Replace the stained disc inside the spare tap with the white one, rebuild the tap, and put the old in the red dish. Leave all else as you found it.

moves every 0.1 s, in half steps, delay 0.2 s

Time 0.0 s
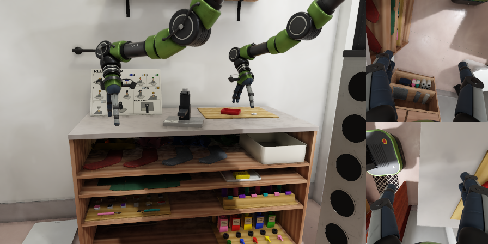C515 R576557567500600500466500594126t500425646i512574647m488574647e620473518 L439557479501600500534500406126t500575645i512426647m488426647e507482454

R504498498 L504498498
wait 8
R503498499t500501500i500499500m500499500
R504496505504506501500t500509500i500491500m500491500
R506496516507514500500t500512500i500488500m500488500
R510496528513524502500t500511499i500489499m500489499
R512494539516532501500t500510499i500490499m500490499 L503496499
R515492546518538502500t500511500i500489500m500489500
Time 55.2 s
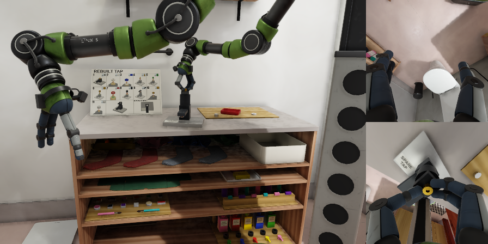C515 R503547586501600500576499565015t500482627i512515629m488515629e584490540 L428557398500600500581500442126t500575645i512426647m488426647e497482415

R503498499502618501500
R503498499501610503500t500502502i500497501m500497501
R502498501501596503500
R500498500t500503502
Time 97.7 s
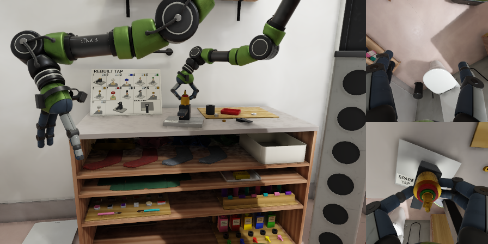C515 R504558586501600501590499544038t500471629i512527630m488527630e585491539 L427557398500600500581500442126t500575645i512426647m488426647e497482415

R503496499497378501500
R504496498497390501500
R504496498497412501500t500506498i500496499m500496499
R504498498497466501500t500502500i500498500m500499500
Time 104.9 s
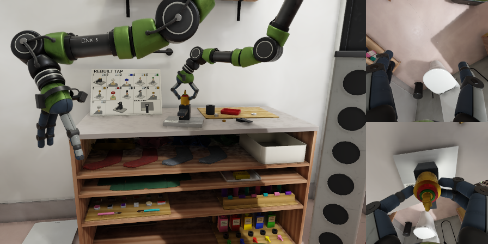C515 R503558586500600500596500471041t500470630i512528631m488529631e591495531 L428557398500600500581500442126t500575645i512426647m488426647e497482415

R503500499500410500500t500507497i500495498m500495498
R503498499500388500500t500507497i500495498
R503498499499378502500t500509497i500494498m500494498
R504498498499374502500t500508497
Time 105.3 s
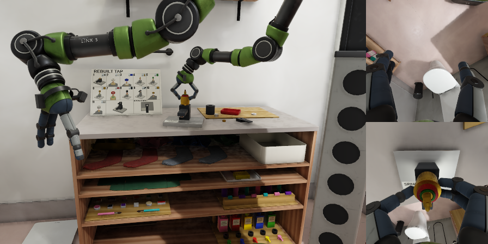C515 R504558586501600501600499509039t500471629i512527630m488527630e589494534 L427557398500600500581500442126t500575645i512426647m488426647e497482415

R503498499497374501500
R503496499497374501500
R503496499497374501500
R503496499497382501500
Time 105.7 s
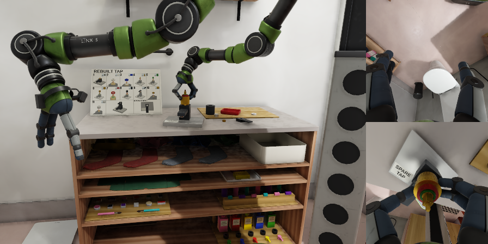C515 R504558586501600501569499573038t500472629i512527630m488527630e581488543 L428557398500600500581500442126t500575645i512426647m488426647e497482415

R504496501497396501500
Rt500504499i500497499m500497499
R503496499499494502500t500501500i500499500m500499500
R503498499500550500500t500499500i500502500m500502500
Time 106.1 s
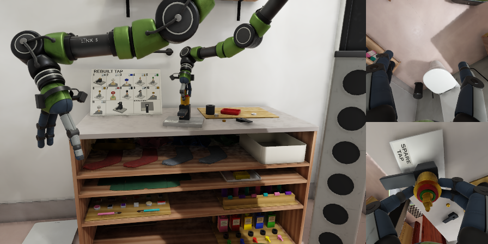C515 R504558586500600500514500599039t500471629i512527630m488527630e571479550 L427557398501600500581500442126t500575645i512426647m488426647e497482415

R503498499500590500500t500497500i500503500m500503500
R503498499500612500500t500497501i500504500m500503500
R503498499499622502500
R503498499499624502500t500499500i500502501m500502501
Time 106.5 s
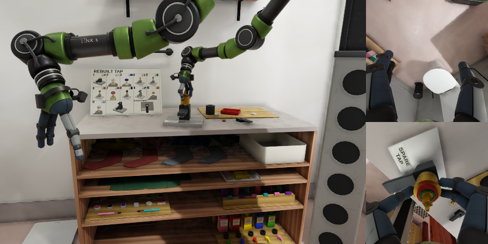C515 R504558586501600500552499586044t500468629i512530630m488530630e578485546 L428557398500600500581500442126t500575645i512426647m488426647e498482415

R503498499501626503500t500499500
R501498498502626501500
R501498498502626501500m500501500
R501498498501616503500t500505500i500495500m500496500
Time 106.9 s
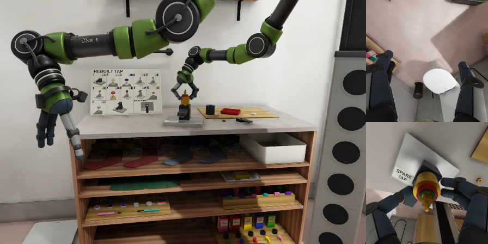C515 R504558586501600500595499530048t500467630i512532631m488532631e587493537 L428557398500600500581500442126t500575645i512426647m488426647e497482415

R502498501501602503500
R500498500501562503500i500496499
R502498501501506503500t500501499i500499499m500499499
R503500499500452500500t500504497i500498498m500498498
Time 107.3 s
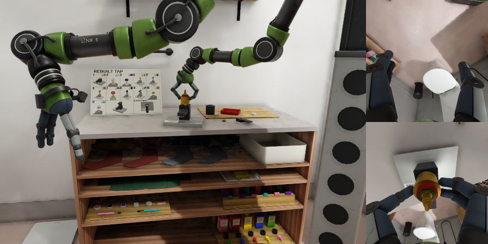C515 R503558586500600500595500470041t500470630i512528631m488529631e591495531 L428557398501600500581500442126t500575645i512426647m488426647e497482415

R504500498500410500500t500507497i500495498m500495498
R503498499500388500500t500508496
R503498499499378502500t500508497i500495499m500495499
R504498498499374502500i500495499
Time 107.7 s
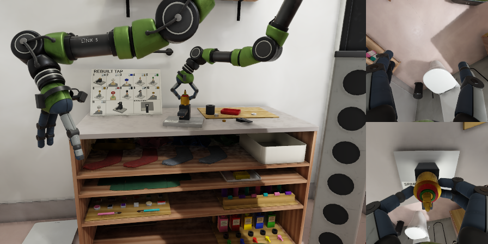C515 R504558586501600501598499518039t500471628i512527630m488527630e589494534 L427557398500600500581500442126t500575645i512426647m488426647e497482415

R504496498497372501500
R504496498497372501500
R503496499497374501500
R503496499497382501500
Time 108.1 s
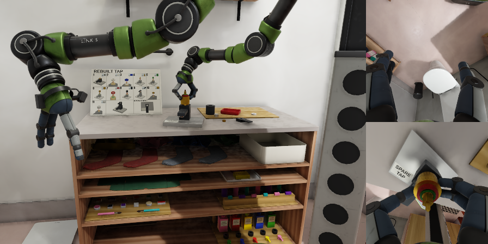C515 R504558586501600501568499573038t500472628i512527630m488527630e581488543 L428557398500600500581500442126t500575645i512426647m488426647e497482415

R506496499497398501500
R506496499497426501500t500504499i500497499m500497499
Rt500500499i500499500m500499500
Rt500499500i500501500m500502500
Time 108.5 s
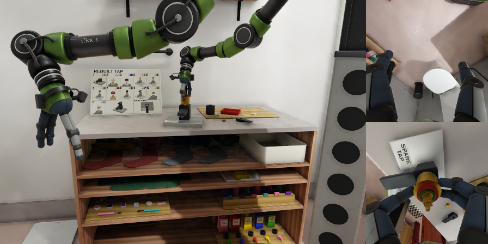C515 R504558586500600500514500599039t500471629i512527630m488527630e571479550 L427557398501600500581500442126t500575645i512426647m488426647e497482415

Rt500497500i500503500m500503500
R503498499t500497501i500504500m500504500
hold
Ri500502501m500502501
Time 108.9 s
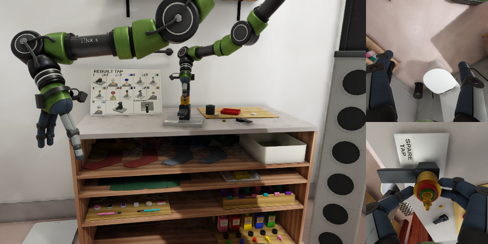C515 R504558586500600500507500600044t500468629i512530630m488530630e570477551 L428557398500600500581500442126t500575645i512426647m488426647e498482415

hold
R503498499500508500500
R503498499500542500500
R503498499500582500500
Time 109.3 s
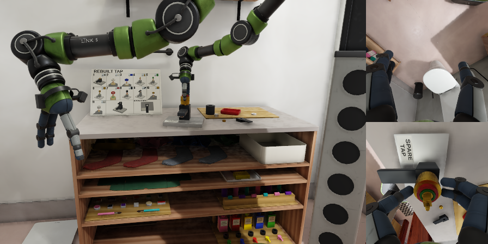C515 R504558586500600500510500600048t500467630i512532631m488532631e570477551 L427557398501600500581500442126t500575645i512426647m488426647e497482415

R503498499500614500500
R503498499501626503500t500499501
R503498499501630503500
R503498499501630503500
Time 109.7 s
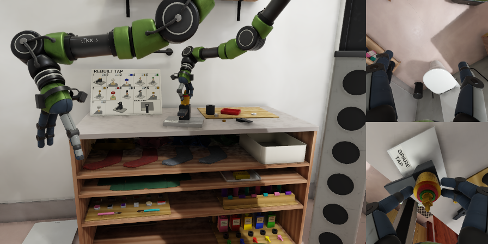C515 R503558586501600500559499581048t500467630i512532631m488532631e579486545 L428557398500600500581500442126t500575645i512426647m488426647e497482415

R503498499499630502500
R503498499499630502500t500504499i500496499m500496499
R501498498501630503500t500505499i500495499m500495499
R500498500501618503500
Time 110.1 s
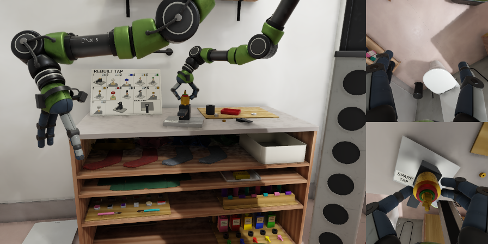C515 R504558586501600500598499519047t500467630i512531631m488531631e588493536 L428557398500600500581500442126t500575645i512426647m488426647e497482415

R500498500501562503500t500501499i500499500m500499500
R500498500501496503500t500503498i500499499m500499499
R501498498500436500500t500507497i500497498m500496498
R503500499500400500500t500508497i500495498m500495498
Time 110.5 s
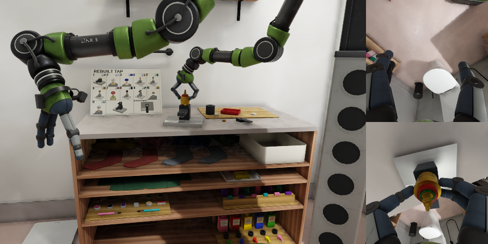C515 R504558586500600500597500476041t500470629i512528630m488529631e591495531 L428557398500600500581500442126t500575645i512426647m488426647e497482415

R503498499500382500500
R503498499499376502500t500507498i500494499m500495499
R503496499499374502500
R503496499499374502500m500494499
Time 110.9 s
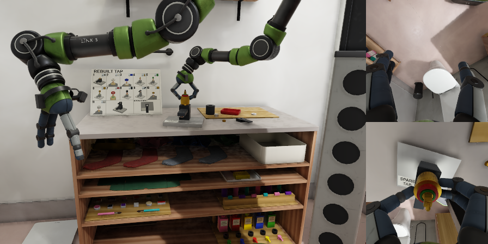C515 R503558586501600501594499535038t500472628i512527630m488527630e587492537 L427557398500600500581500442126t500575645i512426647m488426647e497482415

R503498499497372501500
R503498499497376501500
R503498499497388501500
R503498499497412501500t500505499i500496499m500496499
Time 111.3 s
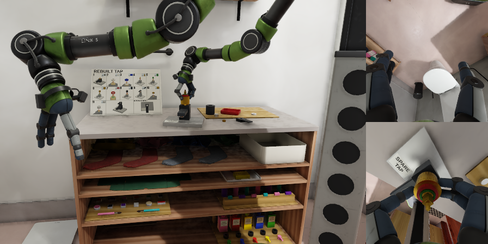C515 R504558586500600501547499588038t500472629i512527630m488527630e577484546 L428557398500600500581500442126t500575645i512426647m488426647e497482415

R503498499498464499500t500502500i500499500m500499500
R503498499498520499500t500499500i500501500m500501500
R503498499498572499500t500498500i500502500m500502500
R503498499500604500500t500497500i500503500m500503500
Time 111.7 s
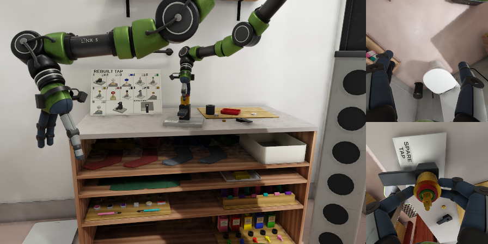C515 R503558586500600500523500597041t500470629i512528630m488528630e572479550 L427557398500600500581500442126t500575645i512426647m488426647e497482415

R504498501500620500500t500498501i500503500
R503498499500624500500t500499500m500502500
R503498499499624502500t500499501i500502501m500502501
R503498499499624502500t500499500
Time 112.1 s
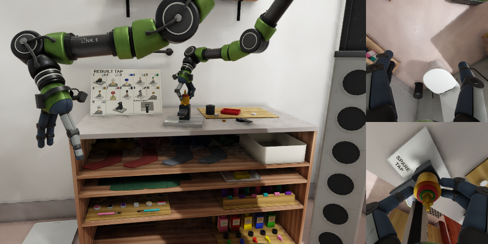C515 R503557586501600500573499569046t500468630i512531630m488531630e582488543 L428557398500600500581500442126t500575645i512426647m488426647e497482415

R503498499501626503500
R503498499501624503500t500503500i500496500m500496500
R501498498501610503500t500505500
R500498500501586503500
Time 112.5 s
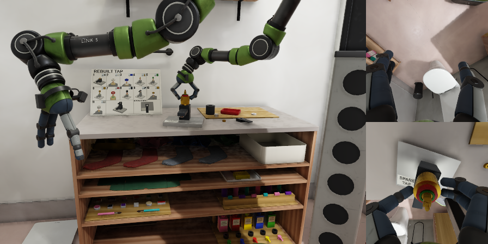C515 R504558586501600500600499503046t500468630i512531631m488531631e589494534 L428557398500600500581500442126t500575645i512426647m488426647e497482415

R500498500502534501500t500501499i500499499m500499499
R503500499500480500500t500503498i500498499m500498499
R503500499500428500500t500506497i500495498m500495498
R503498499500398500500t500507497m500495498
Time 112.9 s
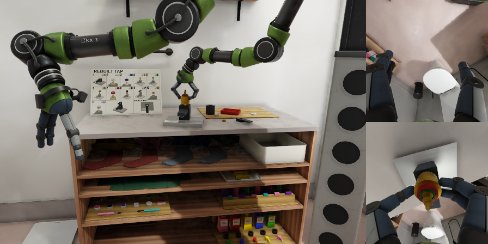C515 R504558586500600500598500479040t500471629i512528631m488528630e591495531 L428557398500600500581500442126t500575645i512426647m488426647e497482415

R503498499499382502500t500508497i500494498m500494498
R501498498499376502500
R503496499499374502500m500495499
R503496499499372502500
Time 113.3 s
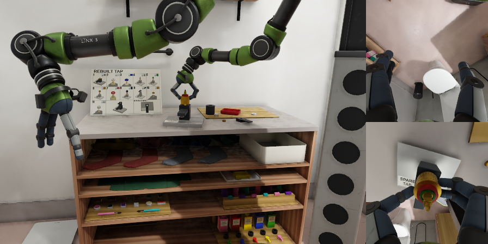C515 R504558586501600501594499535038t500472628i512527630m488527630e587492537 L427557398500600500581500442126t500575645i512426647m488426647e497482415

R503496499497374501500
R503496499497376501500
R503496499497390501500
R503496499497412501500t500506498i500496499m500496499
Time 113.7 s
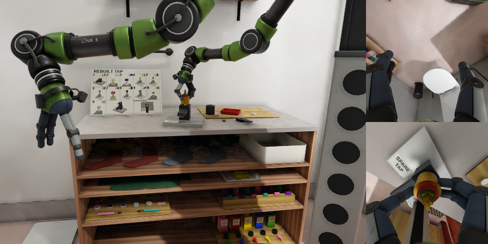C515 R504558586500600501539499592038t500472628i512527630m488527630e577484546 L428557398500600500581500442126t500575645i512426647m488426647e497482415

R503496499499466502500t500502500i500498500m500499500
R503498499500520500500t500499500i500501500m500501500
R503498499500572500500t500498500i500502500m500502500
R503498499500602500500t500497501i500504500m500503500
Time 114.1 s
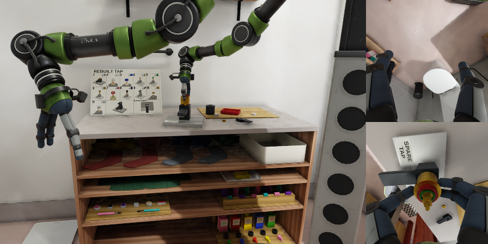C515 R504557586500600500519500598040t500471629i512528631m488528630e572479550 L427557398501600500581500442126t500575645i512426647m488426647e497482415

R503498499500618500500m500503500
R503498499499624502500
R503498499499626502500t500499500i500502501m500502501
R503498499501626503500t500499500
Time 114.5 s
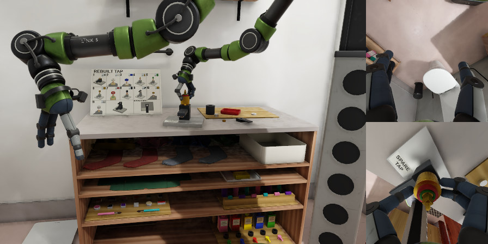C515 R503557586501600500572499569046t500468630i512531630m488531630e581488543 L428557398500600500581500442126t500575645i512426647m488426647e497482415

R503498499502626501500t500499500
R503498499502622501500t500503499i500496499m500496499
R500498500501610503500t500504499i500495499m500495499
R500498500501588503500t500505500
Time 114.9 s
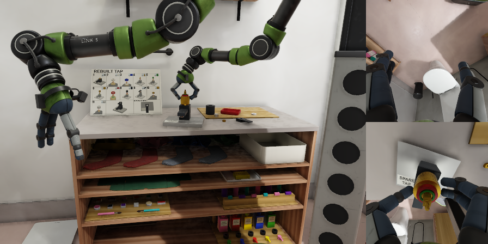C515 R504557586501600500600499504047t500468630i512532631m488532631e589494534 L428557398500600500581500442126t500575645i512426647m488426647e497482415

R500498500501534503500t500501500i500500499m500500499
R501498498502478501500t500503498i500499499m500499499
R503500499500428500500t500506497i500496499m500496499
R503500499500398500500t500507497i500495499m500495499
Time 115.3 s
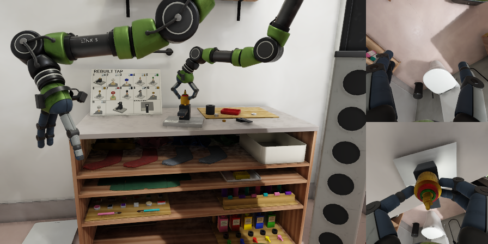C515 R503557586500600500597500475041t500470629i512529630m488529630e591495531 L428557398500600500581500442126t500575645i512426647m488426647e497482415

R503498499499382502500t500507498i500494499m500494499
R503498499499376502500t500507498
R503498499499374502500i500494499
R503498499497374501500
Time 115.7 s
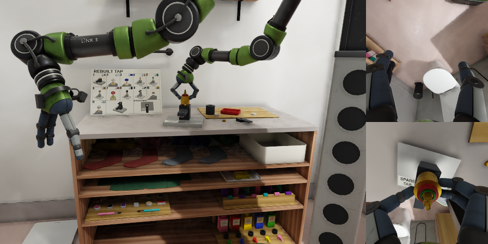C515 R504557586501600501590499544038t500472628i512527630m488527630e587492537 L428557398500600500581500442126t500575645i512426647m488426647e497482415

R503498499497372501500
R503498499497376501500
R503498499497390501500
R503498499497408501500t500506498i500496499m500496499
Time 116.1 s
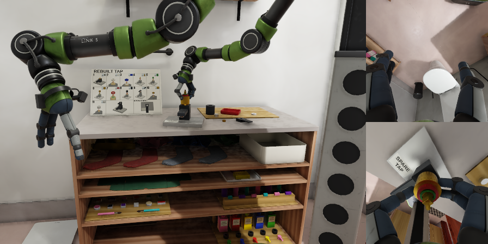C515 R504557586500600501539499592038t500472629i512527630m488527630e577484546 L428557398500600500581500442126t500575645i512426647m488426647e497482415

R503498499498442499500t500502500i500499500m500499500
Rt500499500i500501500m500501500
R503498499500494500500t500498500i500502500m500502500
R504498501500500500500t500497500i500503500m500503500
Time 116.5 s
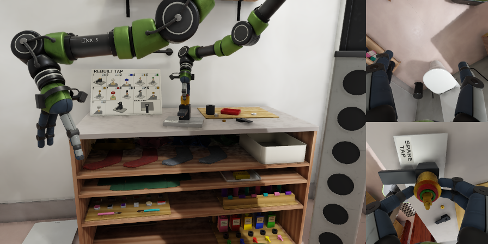C515 R504557586500600500508500600040t500471629i512528630m488528630e570477551 L428557398500600500581500442126t500575645i512426647m488426647e497482415

Rt500497501i500503500m500503500
Rt500498500
Rt500499501i500502501m500502501
hold
R502498501500514500500t500499501
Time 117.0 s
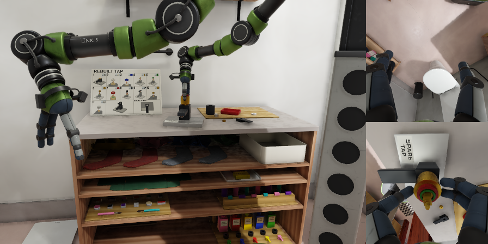C515 R504557586500600500508500600047t500467630i512532631m488532631e570477551 L428557398500600500581500442126t500575645i512426647m488426647e497482415

R502498501500538500500
R503498499500568500500
R504500498500594500500
R504498498502610501500
R503498499501620503500
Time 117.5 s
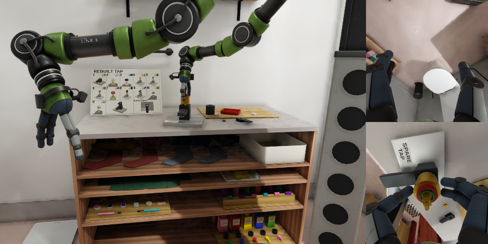C515 R503557586501600500538500592048t500467630i512532631m488532631e575482548 L427557398501600500581500442126t500575645i512426647m488426647e497482415

R503498499501624503500
R503498499499624502500
R501498498499624502500
R501498498499624502500
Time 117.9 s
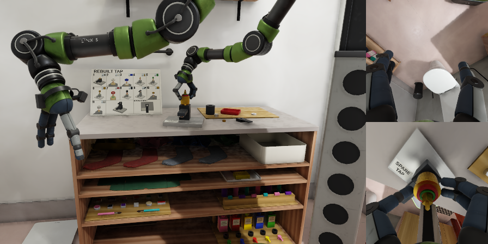C515 R504557586501600500584499554048t500467630i512532631m488532631e585491539 L428557398500600500581500442126t500575645i512426647m488426647e497482415

R500498500501616503500t500505499i500495499m500495499
R502498501501602503500
R500498500501560503500
R501498498502506501500i500499500m500499500
